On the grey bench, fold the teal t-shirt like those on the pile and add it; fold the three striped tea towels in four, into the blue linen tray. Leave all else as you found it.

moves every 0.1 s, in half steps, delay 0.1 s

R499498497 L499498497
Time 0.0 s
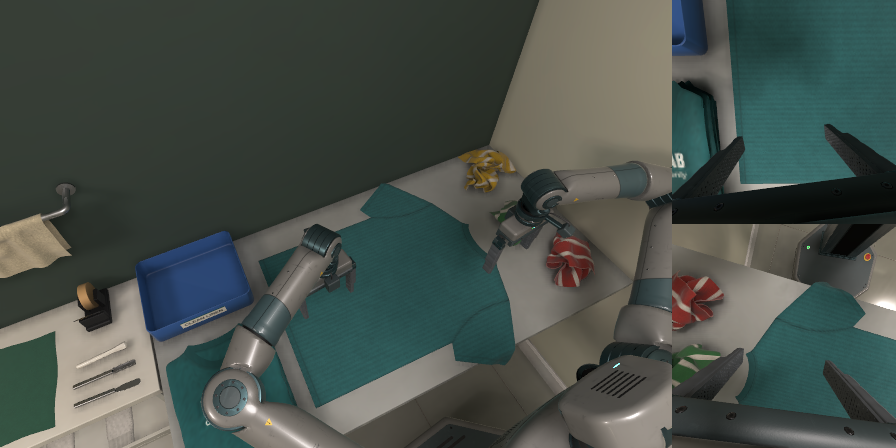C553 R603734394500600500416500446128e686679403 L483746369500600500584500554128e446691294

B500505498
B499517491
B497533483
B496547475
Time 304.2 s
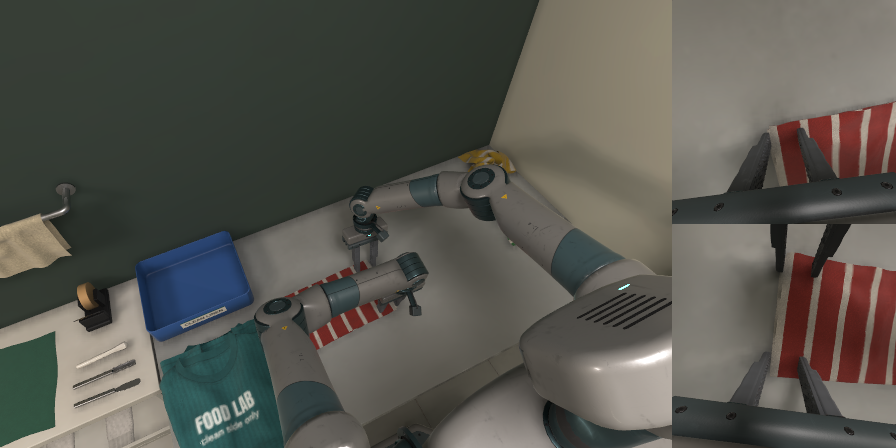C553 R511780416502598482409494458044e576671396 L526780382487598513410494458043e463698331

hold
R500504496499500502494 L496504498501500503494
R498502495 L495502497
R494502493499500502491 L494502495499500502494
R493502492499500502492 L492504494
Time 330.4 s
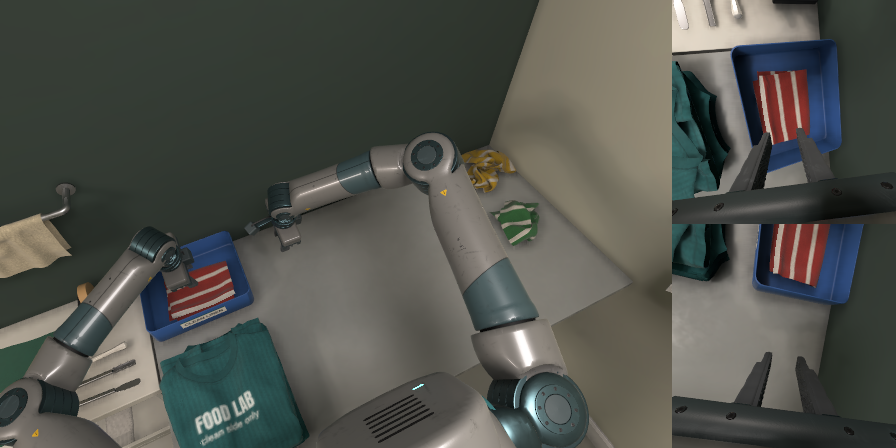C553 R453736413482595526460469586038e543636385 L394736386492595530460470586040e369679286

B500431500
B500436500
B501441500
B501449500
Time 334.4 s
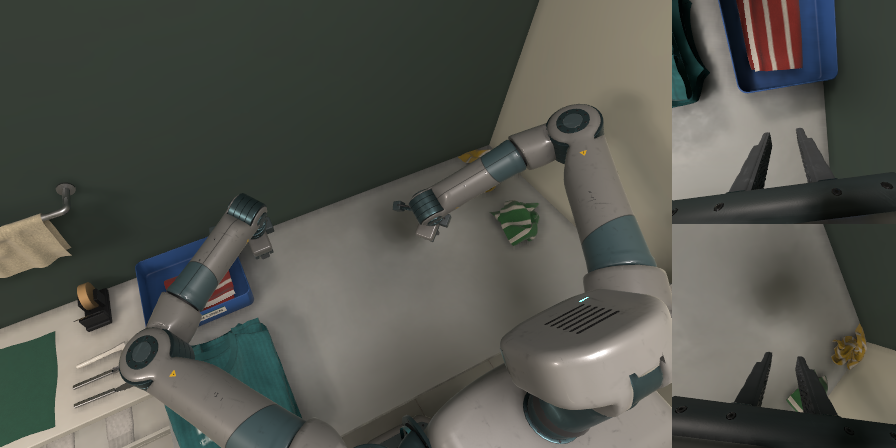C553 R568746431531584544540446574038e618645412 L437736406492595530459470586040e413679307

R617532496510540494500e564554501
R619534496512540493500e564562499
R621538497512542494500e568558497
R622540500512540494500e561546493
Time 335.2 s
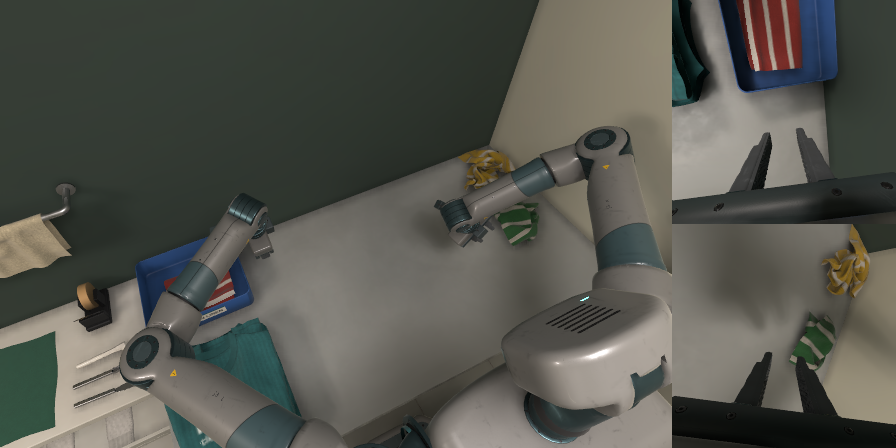C553 R606758431554577534564436543038e639658410 L437736406492595530459470586040e413679307

R579530497508526497500
R547516498505516498500
R523506498
hold
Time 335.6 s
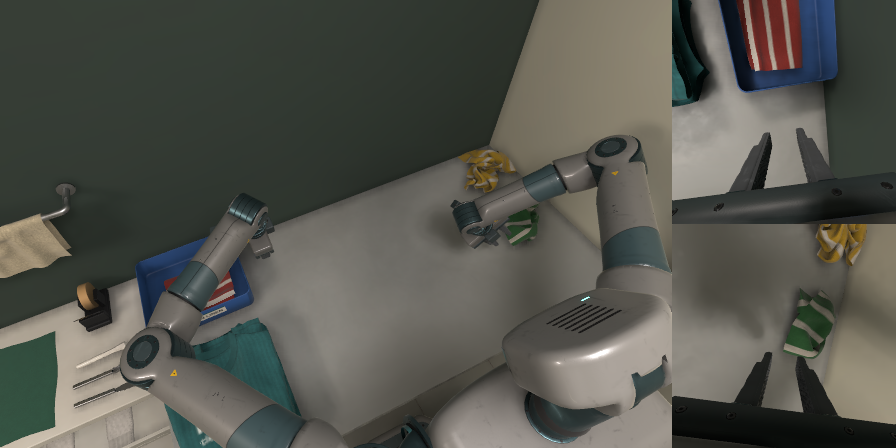C553 R618763431560575528568434532038e646663408 L437736406492595530459470586040e413679307

hold
hold
R501498498
hold
hold
R499498497
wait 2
R500498504501502498503
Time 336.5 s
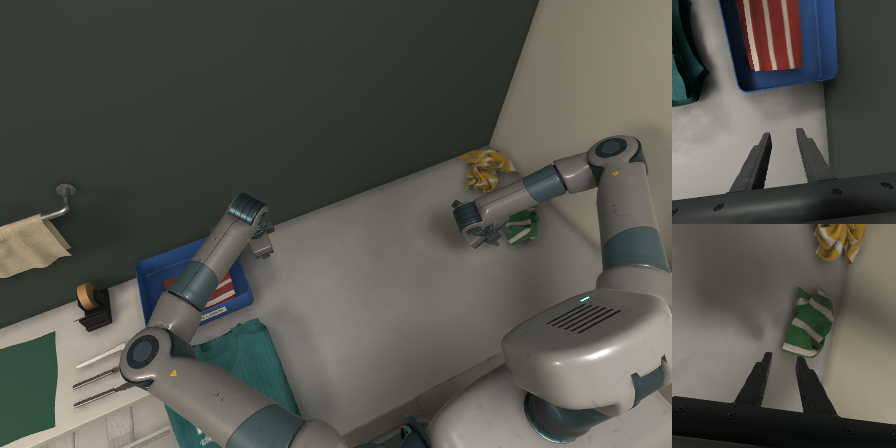C553 R618763431560575528568433531038e647663408 L437736406492595530459470586040e413679307

R500500513501504498504
R501500525502506496500
R503502532502508496500
R504504537503508495500
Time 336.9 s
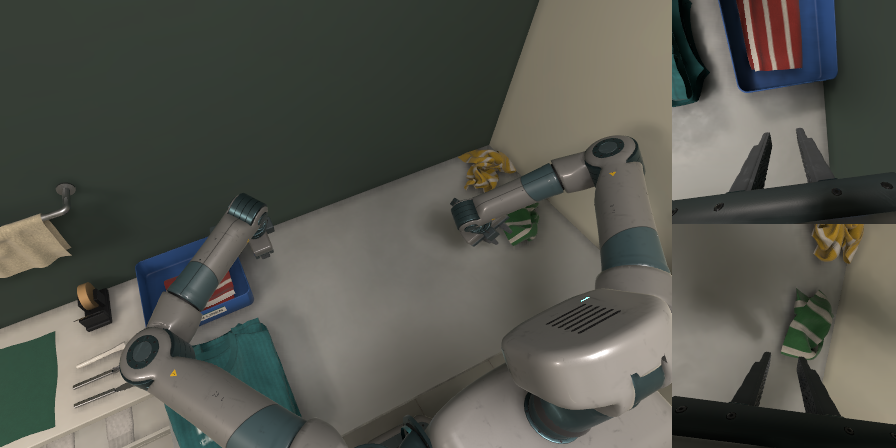C553 R618763434562574527567432530042e646663409 L437736406492595530459470586040e413679307

R507506537503510495504
R509508537503510495500
R512508536503512495503e467510509
R516510536503512493500
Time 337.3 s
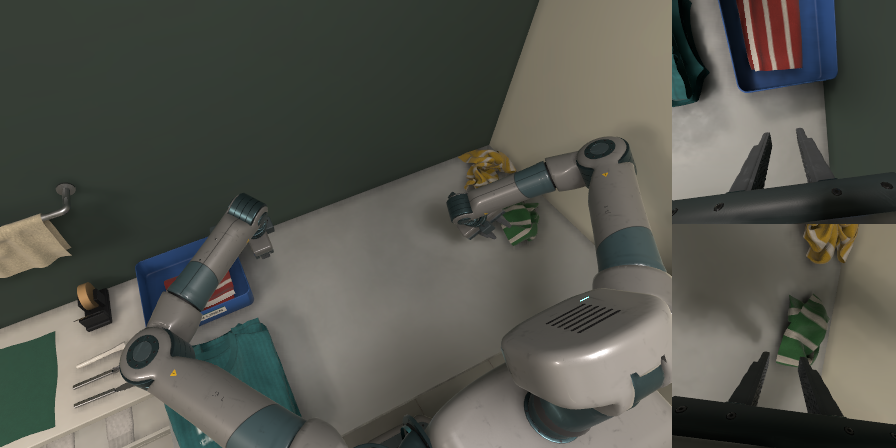C553 R619765440566571524567430525049e642665410 L437736406492595530459470586040e413679307

R518512533502512492503
R521516530502512492500
R525518527503512493500
R527520522503512493500
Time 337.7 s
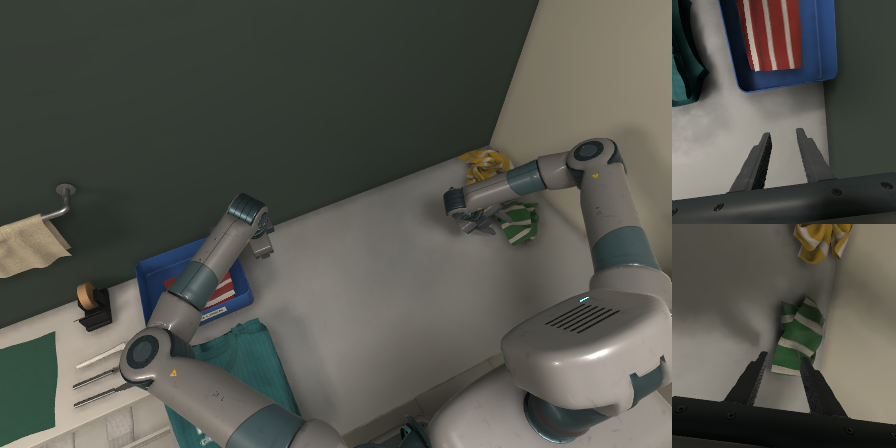C553 R622767446570568520565427520052e638667411 L437736406492595530459470586040e413679307

R530522516503510493500
R531526510e499536497
R532528506501504498500e514540493
R535520505e527532490
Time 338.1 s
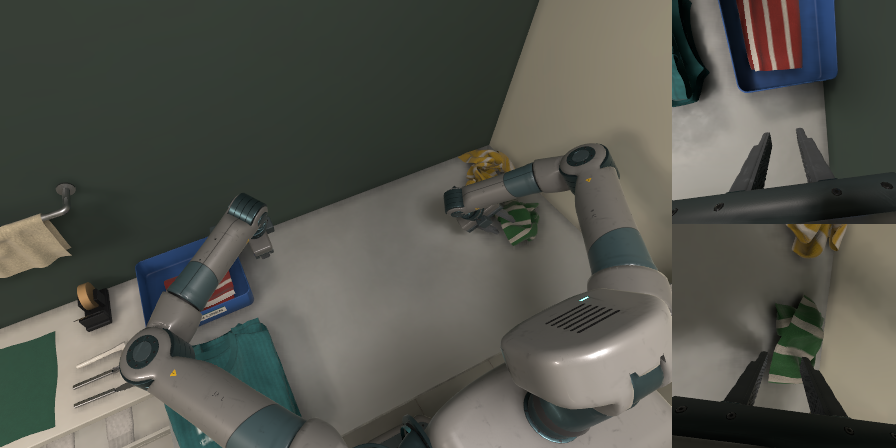C553 R627771449574565517563424515052e636671411 L437736406492595530459470586040e413679307

R539512507
R541504506
R540500508
R537498506
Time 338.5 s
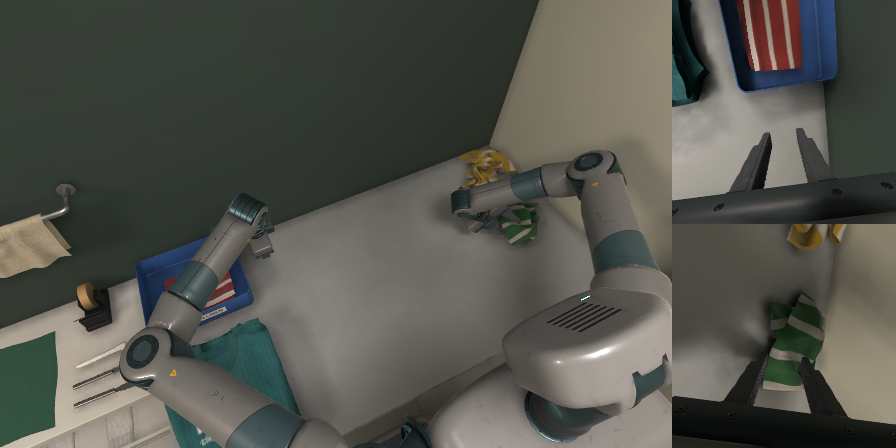C553 R633774450574565516564424515052e641674409 L437736406492595530459470586040e413679307

R529496505
R519496502
hold
hold
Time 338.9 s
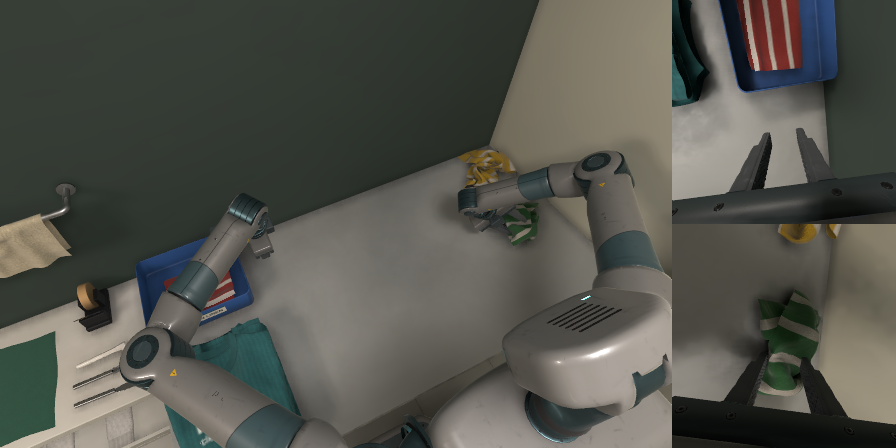C553 R637774451574566517564424515052e645674408 L437736406492595530459470586040e413679307

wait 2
R499500497500500500487
R497502496500500500472
R495504497
R493506497500500500490
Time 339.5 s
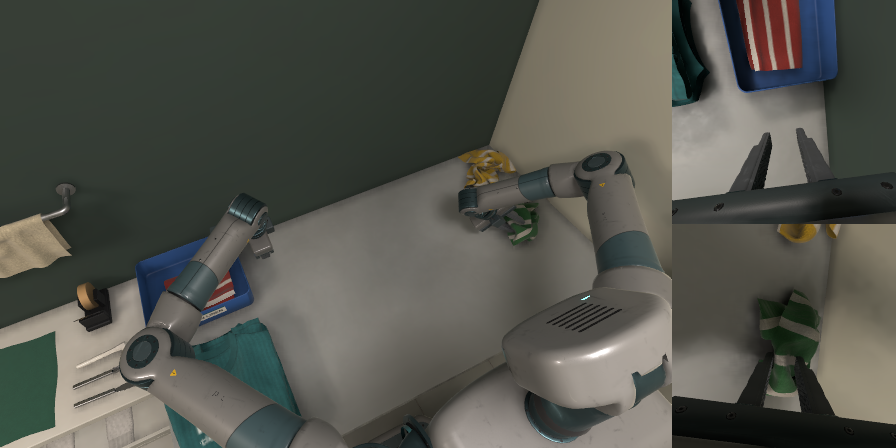C553 R637774451574566517564424515024e645674408 L437736406492595530459470586040e413679307

R493506497500500500490
R493506497502500501496
hold
hold
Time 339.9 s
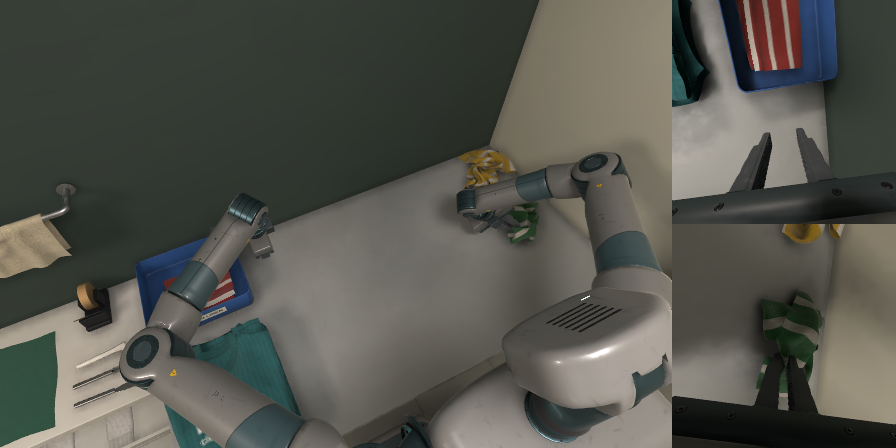C553 R636775451574566517564424515010e644675409 L437736406492595530459470586040e413679307

hold
R499498497500500500495
R499498497500500500495
hold
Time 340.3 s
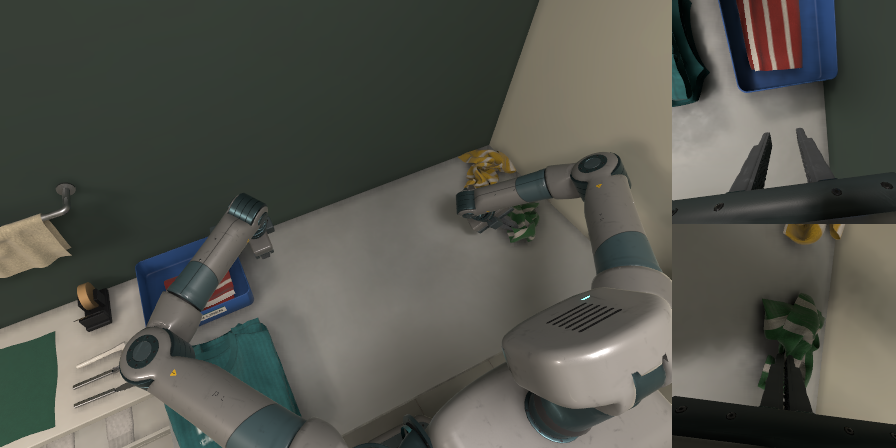C553 R636775451573566517564425514003e644675409 L437736406492595530459470586040e413679307

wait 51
R498482495497496501500 L505496494502500496500
R493464492495490502500 L509494491504500491500
R487438490492482503500 L514490484509500485500
R480418486491476505500 L518488480512498479500
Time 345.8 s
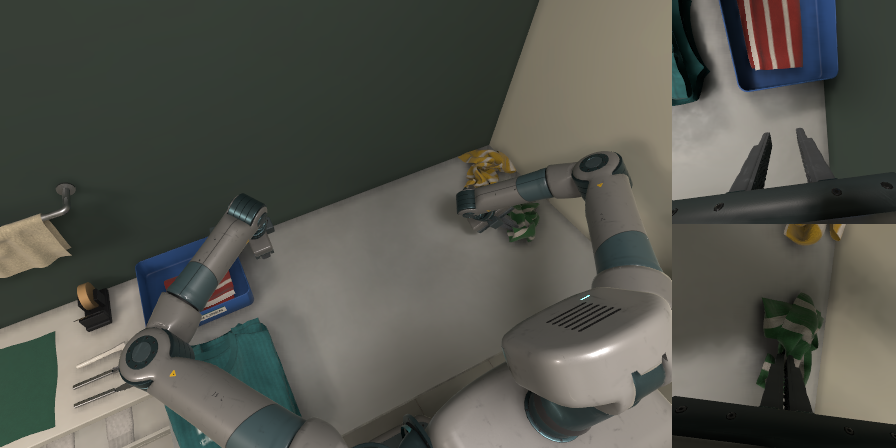C553 R636774450573566517564425517002e645674408 L438736406493595530459470586040e412679306

R475408484488472506500 L525486476514498476500
R470402484488470506500e531434490 L527488475514498476500e489514473
R467404485487470505500e527434489 L530486474515500474500e480520449
R463404485486470507500 L532488475516500475500e481522447
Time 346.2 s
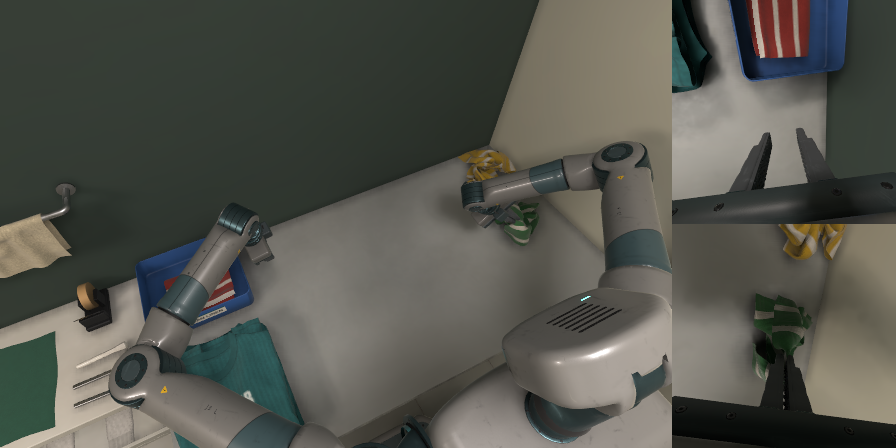C553 R632760448568569524563428530002e651665407 L441734403504593537454469583040e409681299

R459406483486470507500 L532488475517498473500e484530446
R458404482486470507500 L535484477515498472500e486526449
R456406481487468505500 L538484476515500472500e488524450
R453408482487468505500 L537486478515500472500
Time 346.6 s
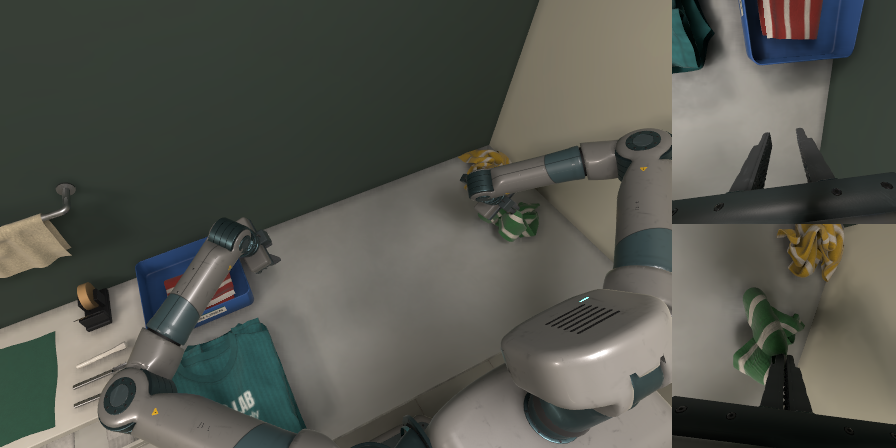C553 R625745446560574530559433546002e656654404 L446732399517588545449469580040e406685290

R449410481486468507500 L540486477515500472500
R449412481486470507500 L539486479515498472500
R449412478486470507500 L539484479515498472500
R447414477486470507500 L542486478515498472500
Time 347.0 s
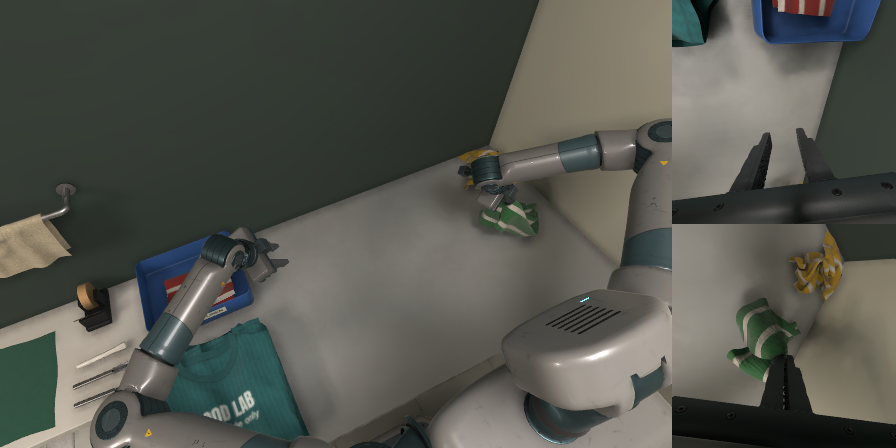C553 R618731443552578534551439561002e660646402 L452730396529580552444470578040e404688281

R442414477486468507500 L542486478515500472500
R440416476486468507500e491452491 L542484478515500472500
R439416475486468507500 L541484479517500473500
R437418475486468507500 L541484479517498473500
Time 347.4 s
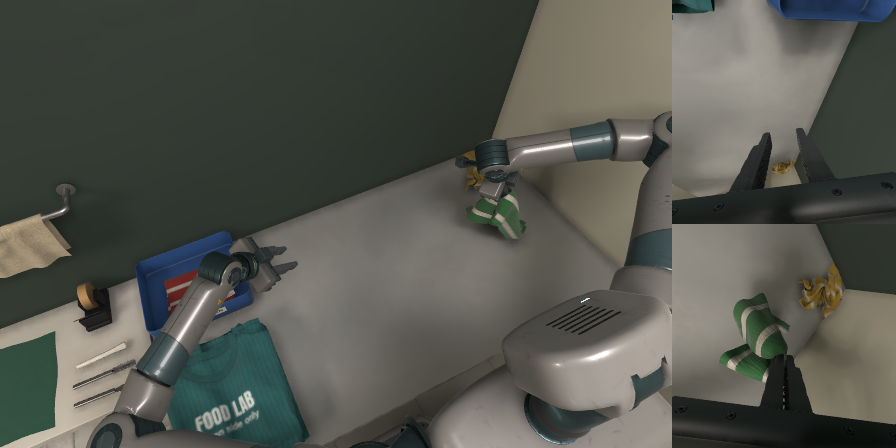C553 R609717440543583536542446573003e661639400 L459728393541570558439473575040e403691273

R436420472486468507500 L541484479515498472500
R434422471486470507500 L539484479515498474500
R431424472487470505500 L539484479515500474500
R431426474487470505500 L539486479515500474500
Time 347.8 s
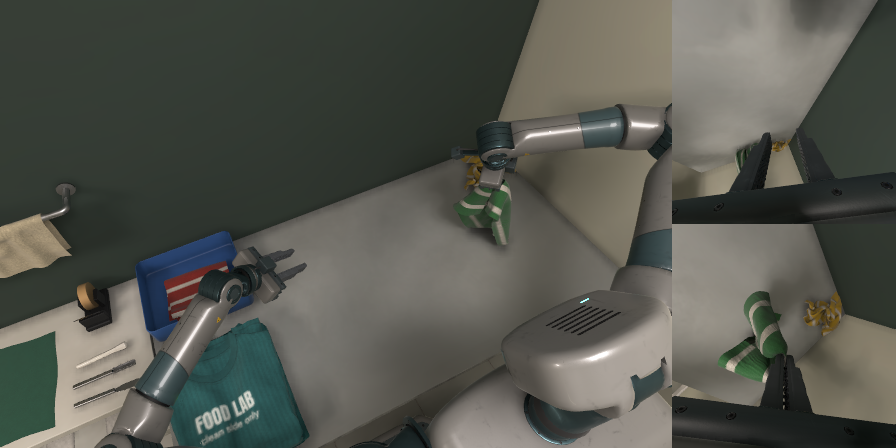C553 R598704436533587537530454584003e659632398 L465726390550558565435476572040e403695266

R429426473487472505500e465456499 L538486480515500474500
R427428472486472507500e463456498 L538486480514498476500
R425428471488472507500 L538484480514498476500
R423432470488472507500 L538486480514498476500
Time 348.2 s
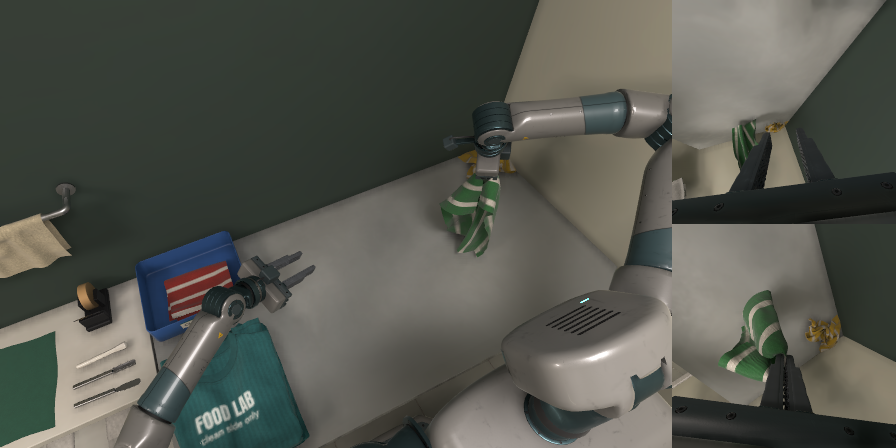C553 R586693432525590534517461591003e654625398 L471724387557545569431480570040e404699260

R422434472488472506500 L537484482516500476500
R421436471488472506500 L537484482516500476500
R419438471488472506500 L537486482514500476500
R415440469488472507500 L536486484514498476500
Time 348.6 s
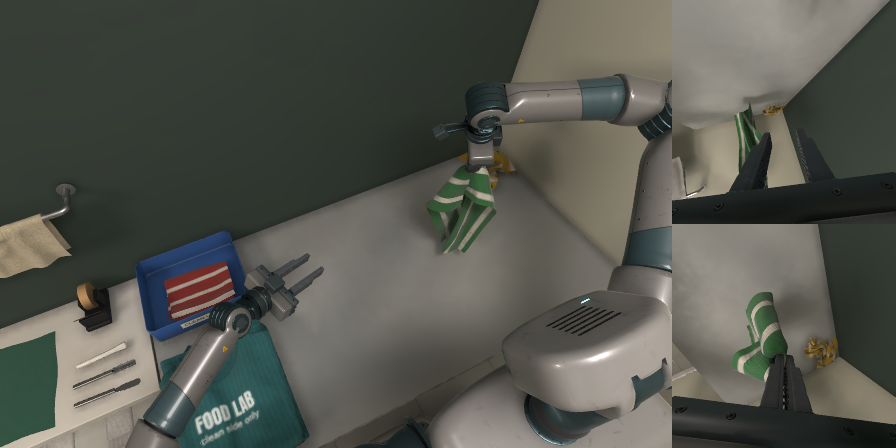C553 R574682428517593531503468595003e647620398 L477722384561532572428484568040e405703256

R416442467488472507500e444470502 L536486484514498476500
R414446466488470507500e442472501 L538486485514498476500
R412450465488470507500e437474501 L538486485514500476500
R411454464488472506500 L535488486514500476500
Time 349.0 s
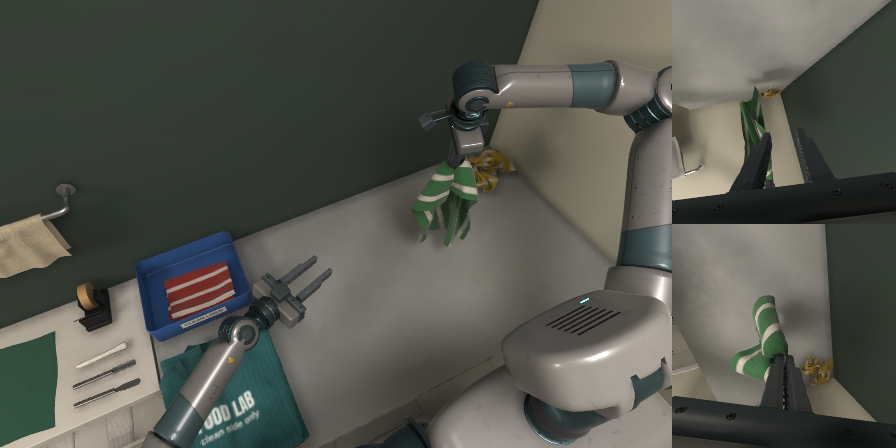C553 R560673423509596527489474596003e639615398 L482720382564518575426489566040e408709252

R411456464488474506500 L535488488515500478500
R409460464488476506500 L532490489514498480500
R409462464490476506500 L534490489512498479500
R407466463490476506500 L533490491511498481500
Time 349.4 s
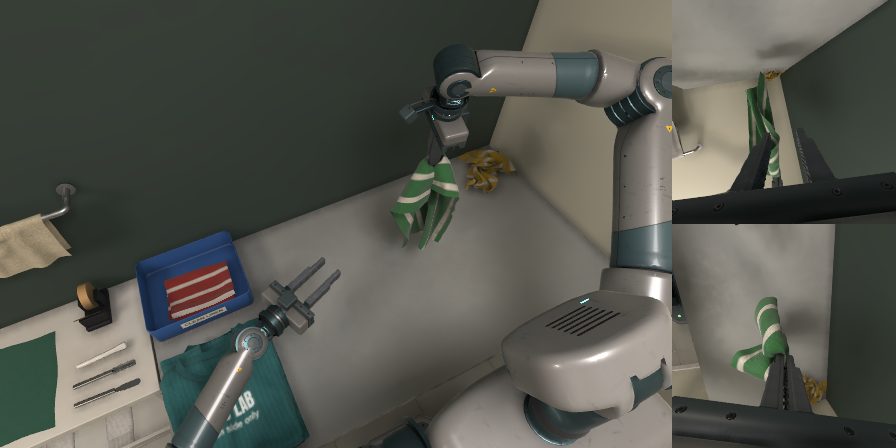C553 R545666418502598521475480595003e628611398 L487718380565504576425493565040e414721249

R407468463491478505500 L533490491511500481500
R410472462491478505500e419488497 L530490492511500481500
R421478467491482505500e429490495 L526492492510500483500
R438482473493484506500 L519494493509498486500
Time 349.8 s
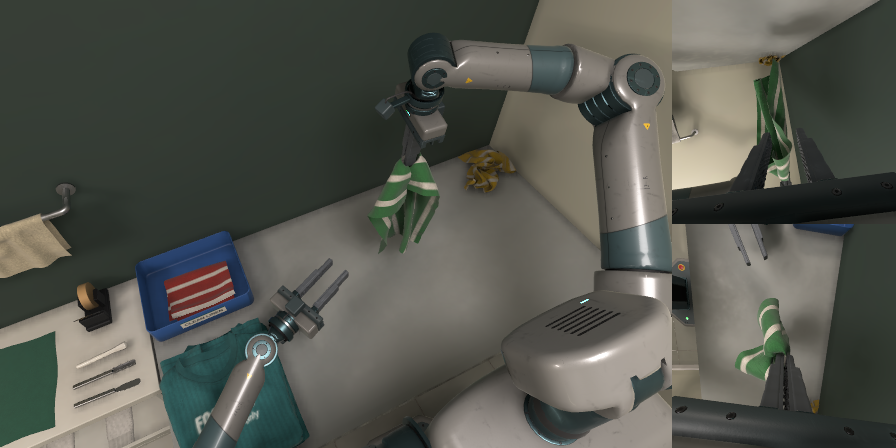C553 R530661412497599516464484592003e615610398 L492717379565492576424497565040e423732247

R462488482 L513496495
hold
hold
hold
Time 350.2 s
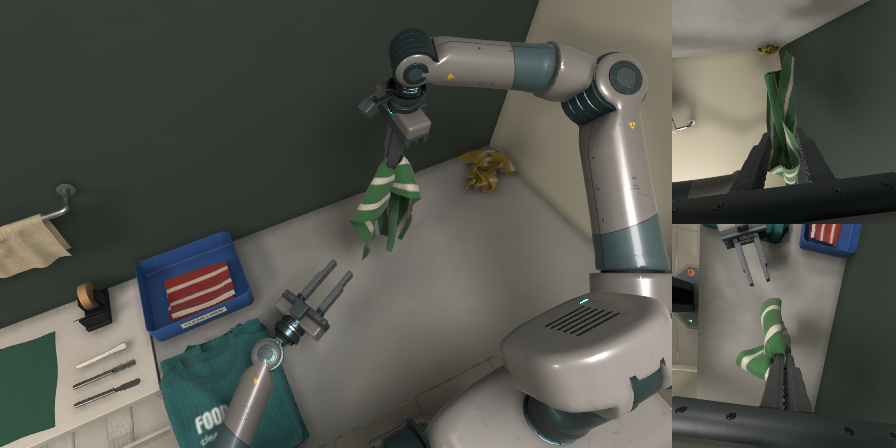C553 R521659409495599512458487590003e609608398 L494716378563486576423500564040e429739246

hold
hold
hold
hold
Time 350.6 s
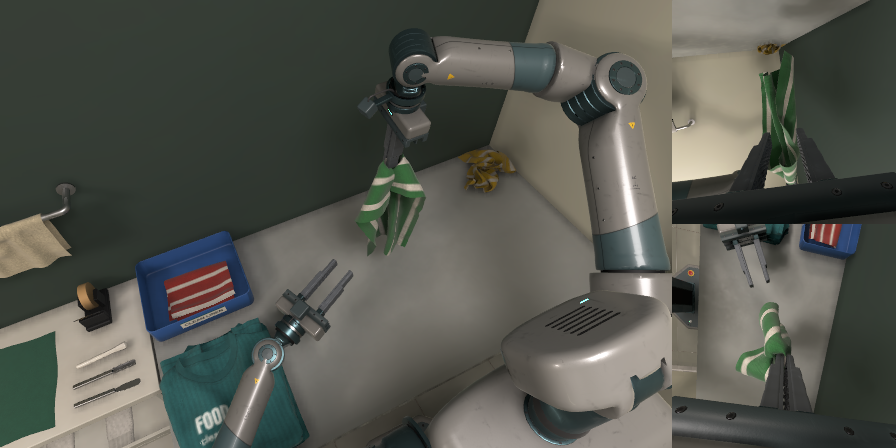C553 R521659409494599512458486590003e609608398 L494716378563486576423500564040e429739246

R504498500 L504498500
hold
hold
R505500498
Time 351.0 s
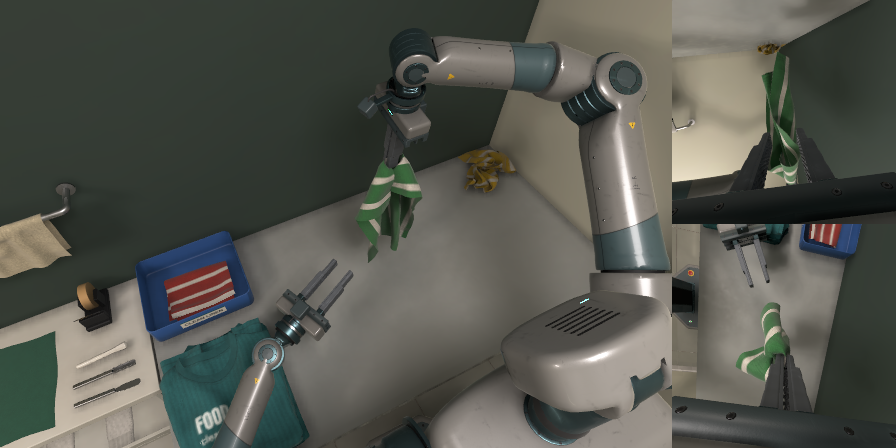C553 R521659409494599512458486590003e609608398 L495716378563486576423500564040e429739246

hold
hold
hold
hold
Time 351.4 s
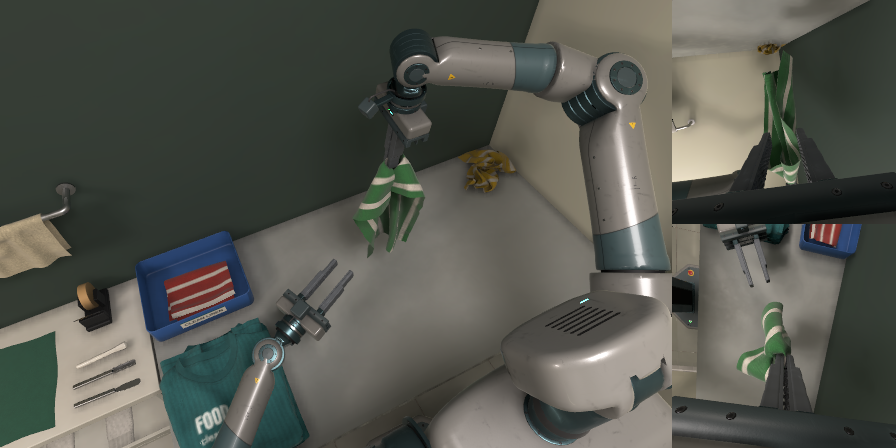C553 R522659409494599512458486590003e609609398 L495716378563486576423500564040e429739246

hold
hold
hold
hold
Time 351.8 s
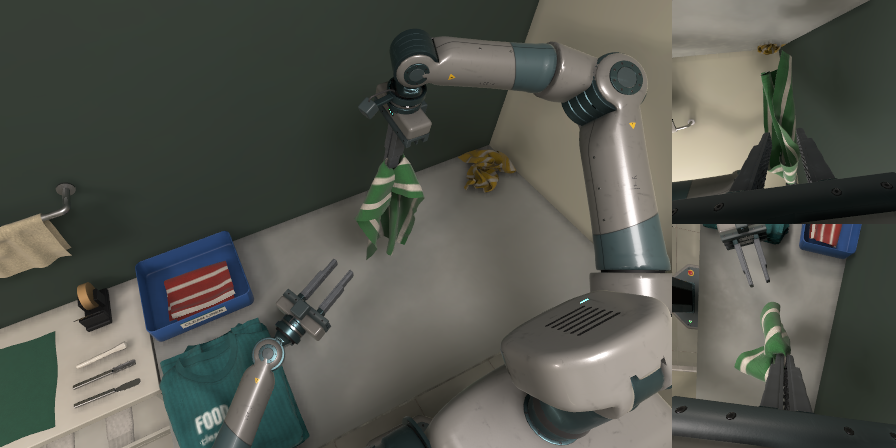C553 R522659409494599512458486590003e609609398 L495716378563486576423500564040e429739246

hold
hold
hold
hold
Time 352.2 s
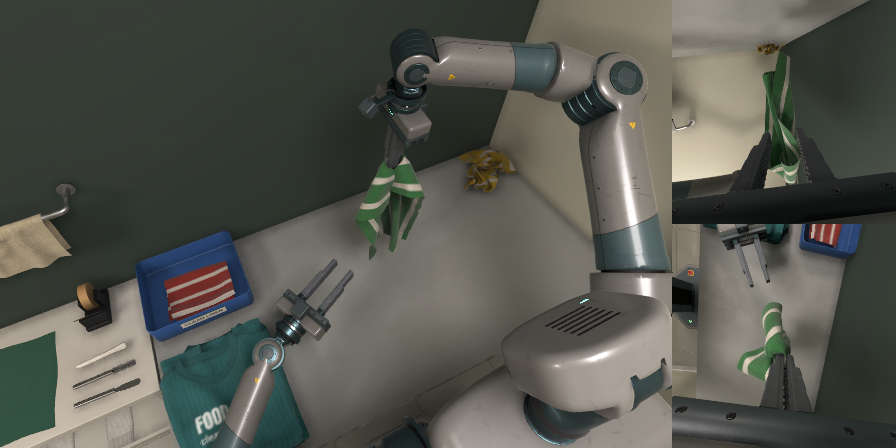C553 R522659409494599512458486590003e609609398 L495716378563486576423500564040e429739246

hold
hold
hold
hold
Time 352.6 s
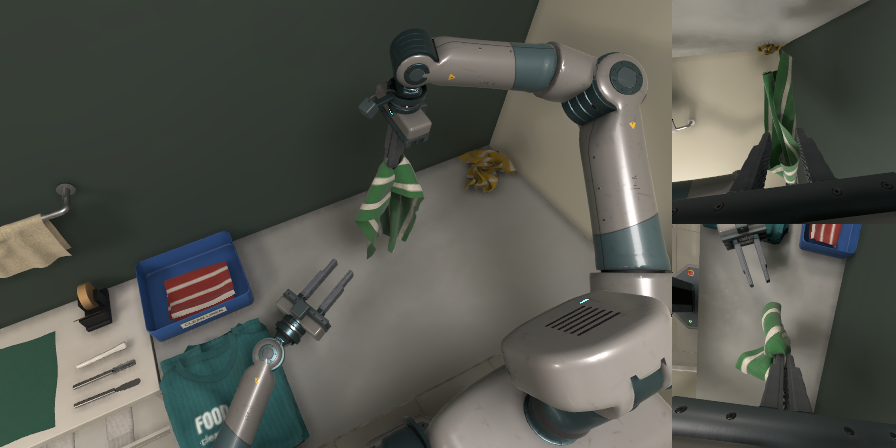C553 R522659409494599512458486590003e609609398 L495716378563486576423500564040e429739246

hold
hold
hold
hold
